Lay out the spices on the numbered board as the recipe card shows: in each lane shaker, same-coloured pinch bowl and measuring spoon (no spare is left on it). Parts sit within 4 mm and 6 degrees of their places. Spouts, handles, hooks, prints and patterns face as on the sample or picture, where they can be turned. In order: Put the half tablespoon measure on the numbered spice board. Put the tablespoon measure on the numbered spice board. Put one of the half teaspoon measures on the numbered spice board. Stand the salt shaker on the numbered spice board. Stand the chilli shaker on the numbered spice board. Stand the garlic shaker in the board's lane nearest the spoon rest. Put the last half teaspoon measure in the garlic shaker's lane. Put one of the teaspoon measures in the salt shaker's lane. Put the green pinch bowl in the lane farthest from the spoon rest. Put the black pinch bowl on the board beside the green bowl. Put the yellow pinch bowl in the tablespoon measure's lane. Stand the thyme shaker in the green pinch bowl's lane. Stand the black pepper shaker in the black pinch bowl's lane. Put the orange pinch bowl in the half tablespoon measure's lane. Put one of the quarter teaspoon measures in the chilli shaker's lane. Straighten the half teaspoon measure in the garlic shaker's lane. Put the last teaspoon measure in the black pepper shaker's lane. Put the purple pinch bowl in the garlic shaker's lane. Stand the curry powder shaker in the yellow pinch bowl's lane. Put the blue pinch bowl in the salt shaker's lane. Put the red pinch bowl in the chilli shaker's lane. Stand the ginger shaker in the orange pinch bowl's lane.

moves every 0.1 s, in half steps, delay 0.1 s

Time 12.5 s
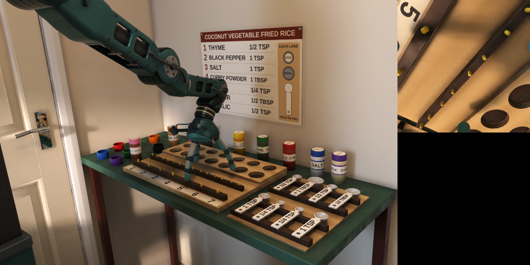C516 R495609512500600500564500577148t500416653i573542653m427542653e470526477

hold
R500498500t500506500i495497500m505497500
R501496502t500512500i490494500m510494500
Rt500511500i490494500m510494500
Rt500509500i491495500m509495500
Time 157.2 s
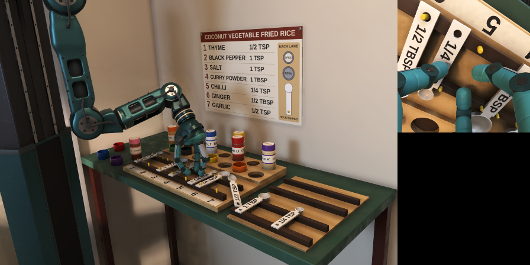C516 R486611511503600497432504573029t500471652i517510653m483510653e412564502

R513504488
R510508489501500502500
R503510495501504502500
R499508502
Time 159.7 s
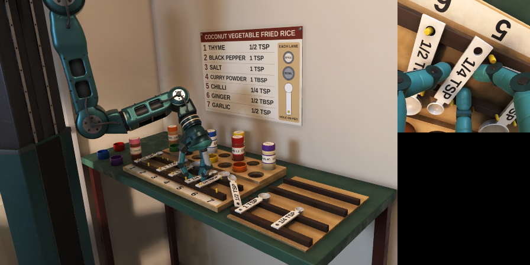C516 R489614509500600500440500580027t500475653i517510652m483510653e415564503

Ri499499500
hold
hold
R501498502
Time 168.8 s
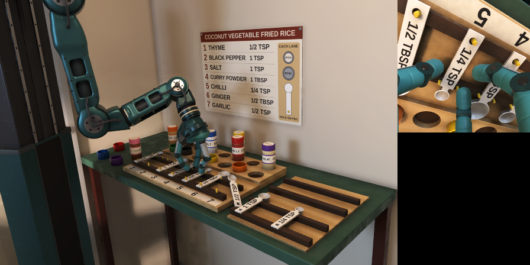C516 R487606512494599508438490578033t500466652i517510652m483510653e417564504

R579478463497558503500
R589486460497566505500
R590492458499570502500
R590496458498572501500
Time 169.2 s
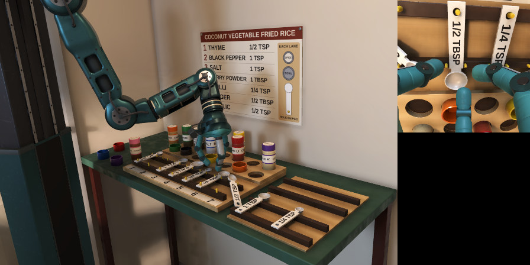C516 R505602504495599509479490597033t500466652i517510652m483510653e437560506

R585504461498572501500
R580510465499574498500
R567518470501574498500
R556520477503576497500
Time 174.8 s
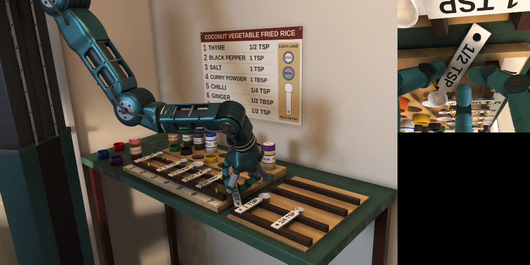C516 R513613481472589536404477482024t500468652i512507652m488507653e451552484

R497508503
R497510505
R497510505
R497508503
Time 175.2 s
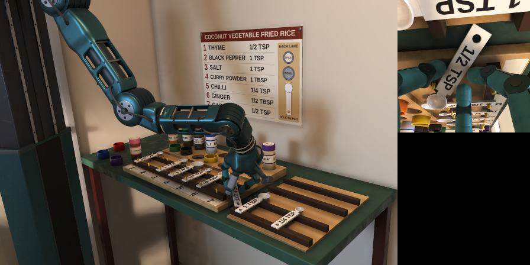C516 R512614482472589536404477483023t500469652i512507652m488507653e451552484

Rt500500501
Rt500500502
hold
R496506501501500502500t500498502
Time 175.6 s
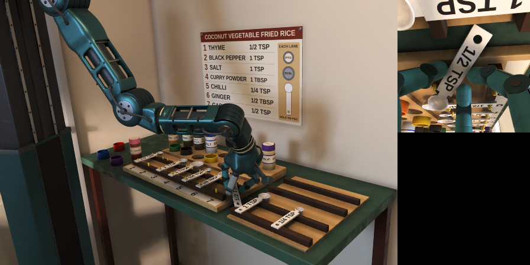C516 R512614482473589536404478483022t500471652i512507652m488507653e451552485

Rt500497502
Rt500495501
Rt500493501m500500499
Rt500492500
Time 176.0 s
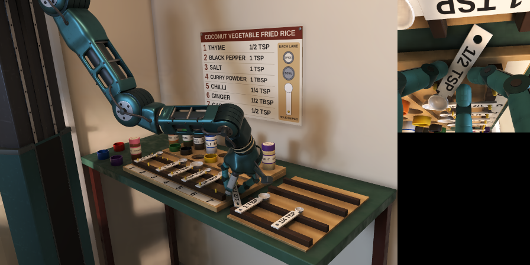C516 R512614482473589536404478483022t500471653i512507652m488507653e451552485

Rt500492500
Rt500492500
Rt500499502m500500501
Rt500505503i502501501
Rt500510503
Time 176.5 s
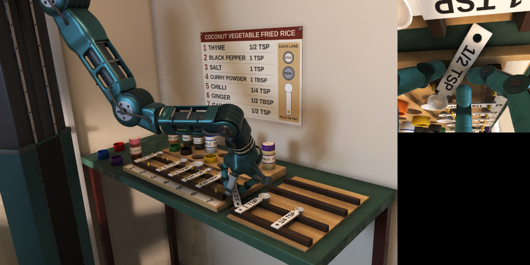C516 R512614482473589536404477483023t500468651i511507652m488507652e451552485

Rt500512502i501500501
Rt500511500
Rt500508498i498499500m502499499
Rt500505495i497498499m503498498
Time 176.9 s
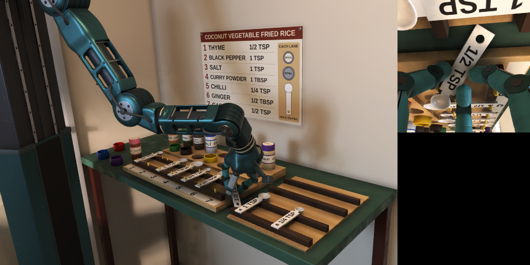C516 R513614482473589536404478483021t500475655i513508653m487508653e451552484

R495508503t500497495i496498497m504497497
Rt500492495i496498496m505497496
Rt500493495i496498496m505497496
Rm504498498
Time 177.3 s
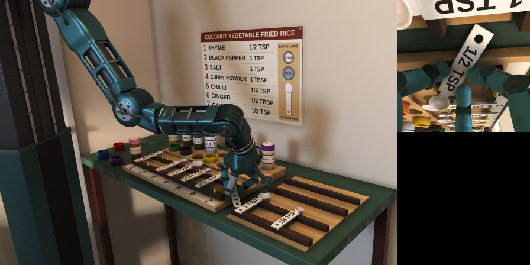C516 R512615482472589536404477483020t500472651i511506652m488507652e451552485

Rt500505504i503502503m497502503
Rt500505505i505503505m496502505
R501498498t500507505m495503504
R501492496t500506503i505503504m495503504
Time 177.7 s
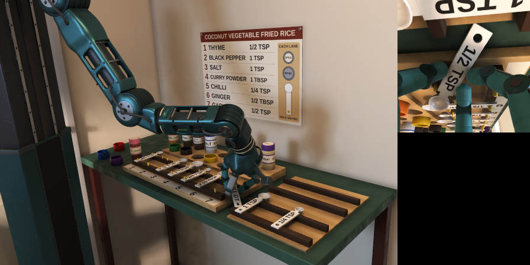C516 R512614482473589536404477483021t500472652i512507652m488507653e451552485

R504482491t500506502i501500500m497502501
R510474489t500504500i498499498m500500499
R508476490t500499498i496498497m503498497
R502486493t500496498m503498497
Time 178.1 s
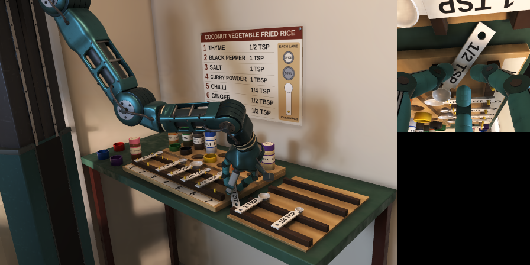C516 R513611481472589536404477483022t500478655i514508654m484509655e452551484

Rt500495498
Rm501499499
hold
R500498500
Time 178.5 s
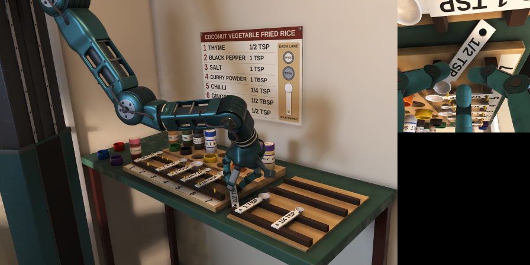C516 R513609480472589536404477483021t500473652i512507653m487507652e452551483

Re500508500
Re500520500
Re500528500
Re500530500
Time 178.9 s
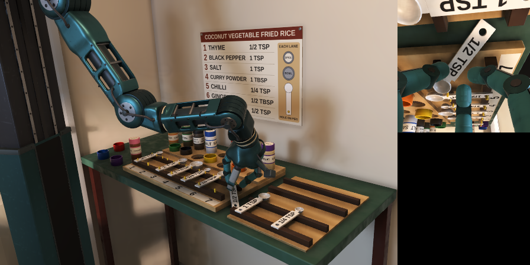C516 R513609480472589536404477483021t500473652i512507653m487507652e452553483

Re502528499
R500500500e502524499
R500502500e502514499
R500500500
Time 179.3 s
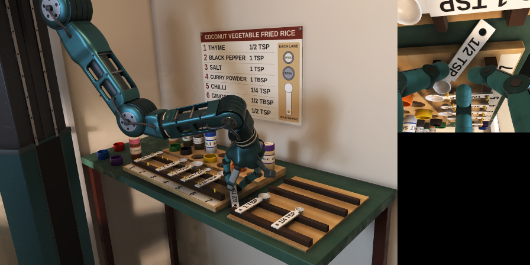C516 R513609480472589536404477483021t500473652i512507653m487507652e452559483

hold
hold
hold
Rt500479500i509505499m494504500
Rt500478500
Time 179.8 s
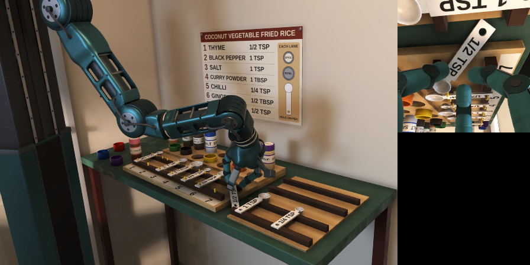C516 R513609480472589536404477483021t500472652i512507653m487507652e453559483

Rt500481500i509505499
Rt500493500i512507501
Ri512507501
hold
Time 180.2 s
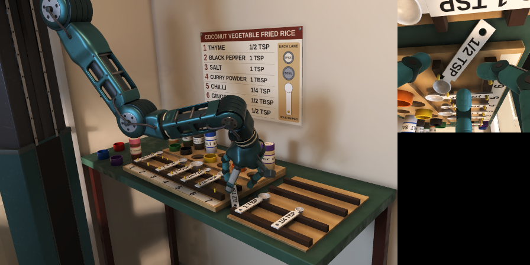C516 R513609480472589536404477483050t500450653i525514652m482511652e453559483

hold
hold
hold
R502502501504486493500
R502502501509468487500
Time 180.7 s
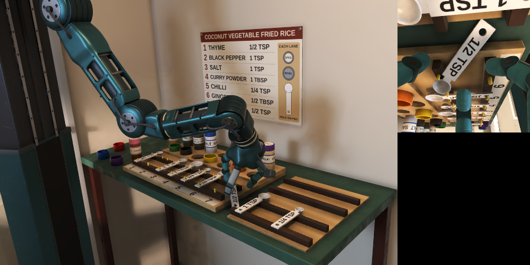C516 R513609480472589536404477483056t500450653i532518653m481511652e453559483

R503502503515452479500
R505502505520440474500
R507502504522434472500
R507502502520432472500
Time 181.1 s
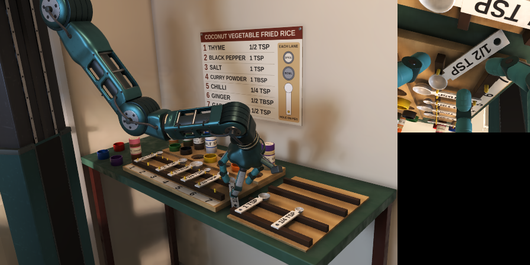C516 R514610481472589536413494450056t500450653i532518653m481511652e455557480

R503506505518440475500
R502508506515450478500
R498512507510464483500
R495512505508476490500
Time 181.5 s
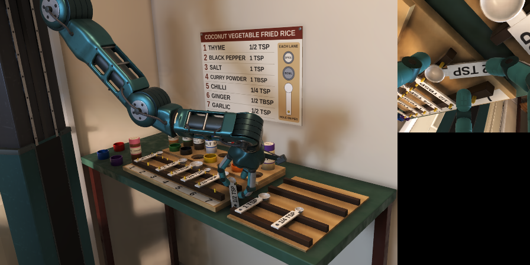C516 R515611482473589536445517418056t500450653i532518653m481511652e463550476

R497508503505486495500
hold
hold
R499508502
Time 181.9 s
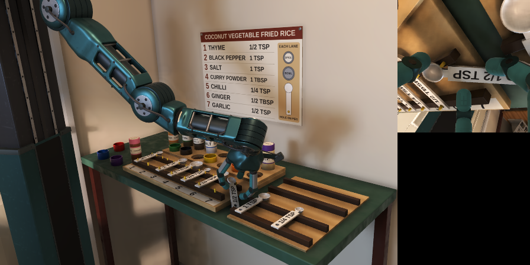C516 R514613482474589536456522413056t500450653i532518653m481511652e465548475

R497514503498502501500
R495516505
R497514505
R497508503
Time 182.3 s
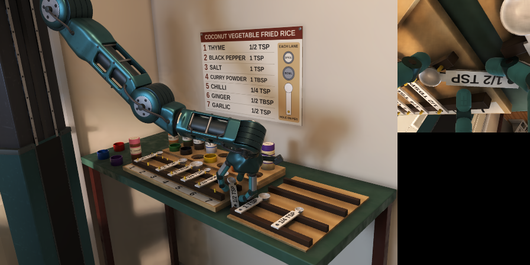C516 R514615483474590536455522413056t500450653i532518653m481511652e464548475

hold
hold
Rt500508500i496498500m503498500
Ri493496500
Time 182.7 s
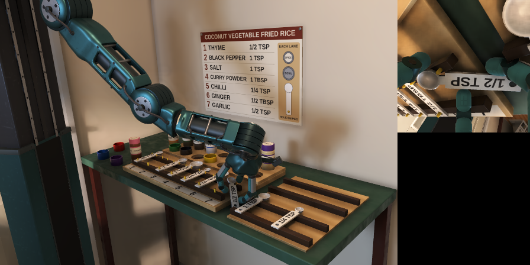C516 R514616483474590536455522413056t500450653i532518653m481511652e464549476

Rt500506500i491495499
Ri492495499
Rt500501500i495497499m502499500
Rt500502499i499500499m504498499
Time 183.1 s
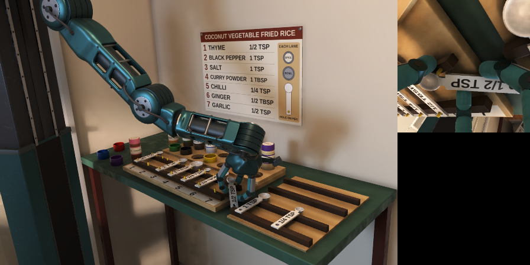C516 R514616483474590536455522413044t500457653i524514652m483510653e464549476

R500500500t500503499i504502500m505497499
Ri508505500m506496498
Ri511506500m507496498
Rt500502500i511506500m507496497
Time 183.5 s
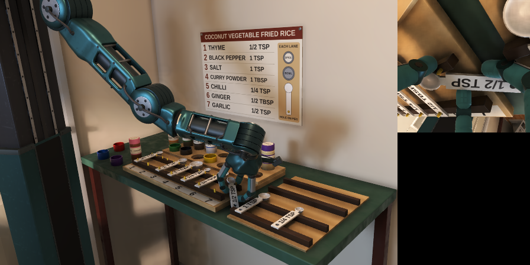C516 R513616484474590536455522413046t500458652i529517652m485509653e464548476

Rt500501501i507504500
Ri498499500m505497496
Rt500501501i493496500m504498496
Rm502499496
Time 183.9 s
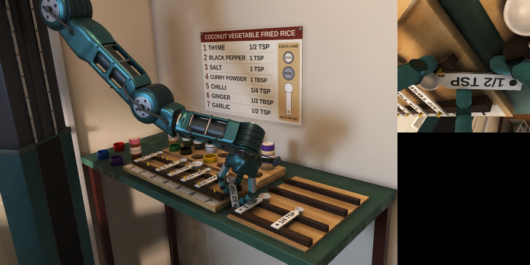C516 R513616483474590536455522413050t500457653i535520652m486508652e464549476

Rt500501499i495497500m501499497
Ri497498500m501500499
Rt500502498i496497500m500500502
Rt500502498i495497500m502499503
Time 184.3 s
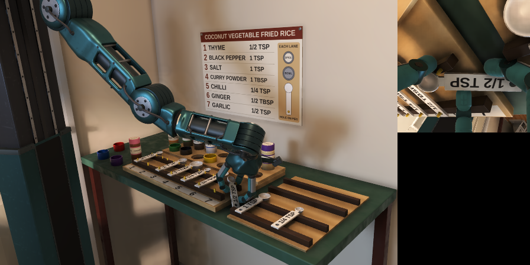C516 R514616483474590536455522413047t500457652i530517652m485509650e464549476

Ri494497500m504497502
Ri495497500m504497502
Rt500499501m505497500
Rt500498503i498499499m504497498
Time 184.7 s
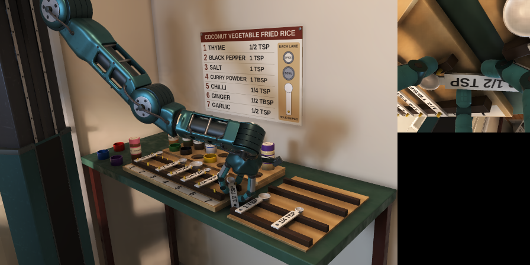C516 R514616483474590536455522413044t500459651i527515653m484509655e464548476

Rt500498504i500500498m503498496
hold
hold
hold
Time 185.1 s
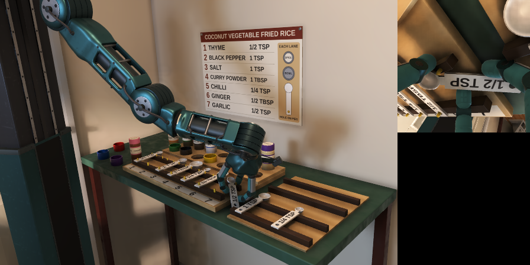C516 R513616483474590536455522413046t500456655i528516652m485509653e464548476

R500488500498502501500
R498476501494506500500
R495478505484516494500t500502497i501501501m499500500
R495484512477524490500t500503495
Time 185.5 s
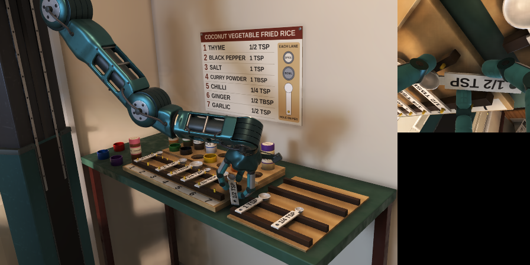C516 R514613483476591533452519414046t500456655i528516652m485509653e462551477

R492486517470532487500t500500494i502501502
R492486517467540484500t500501496m501499499
R492490517469550485500t500500501i499500500m502499499
R495492514477552490500t500500503
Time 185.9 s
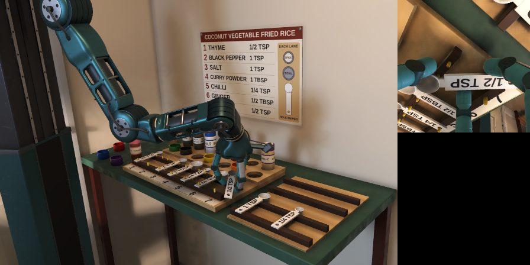C516 R512610486492598516432506427047t500458649i530517654m484509652e446564487

R498496509488532495500
Ri498499499m502499500
Ri498499498
Rm503498500
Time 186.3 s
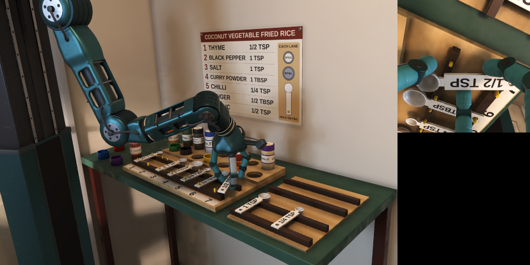C516 R512610488498600509419504442046t500458652i529517653m484509653e438568493

R499500502496506501500i498499498
R498498507488518501500m504498498
R498500509484530500500t500500501i499499500
R497504511484542500500i500500501m503498496
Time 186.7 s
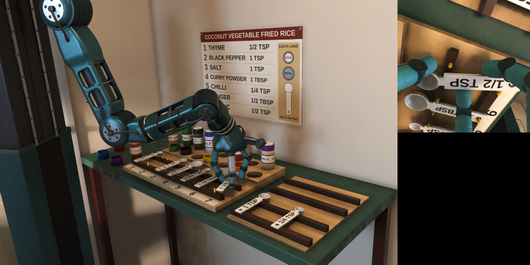C516 R512610488498600504414500449045t500458652i528516651m485509653e437568494

R497504511487542499500i500500503
R498504509491532498500
R499502504496520499500
hold
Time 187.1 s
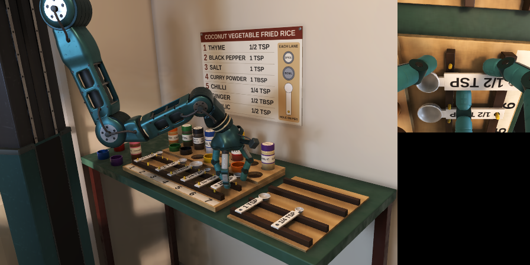C516 R511610490498600496403497474046t500457653i529517654m485509651e432570498

hold
hold
R498504501490500492500
R497506503482500486500
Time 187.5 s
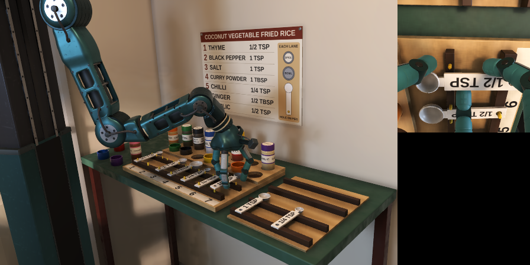C516 R511611490499600495403498476046t500457653i529517654m485509651e432570499

R495510503486500487500
R497512503492500494500
R498514501
R502514499
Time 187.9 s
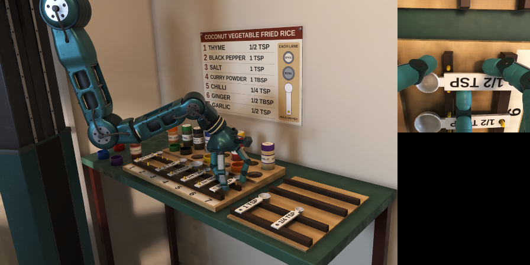C516 R510613490506599486403503476046t500457653i529517654m485509651e426571501

R502510499
R500504500
hold
hold
